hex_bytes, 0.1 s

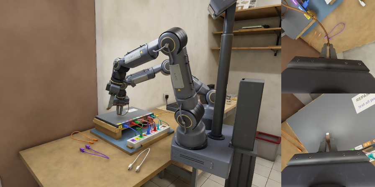R -139 390 1179, -10 97 24, 92 0 39, 12. L -159 264 929, -29 96 6, 7 8 -99, 8. Base. Camera 543, 0 21 98, 100 -2 0

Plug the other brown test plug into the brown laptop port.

86B91B81F83580374CFFF92672A80D87088D772FFF800800800
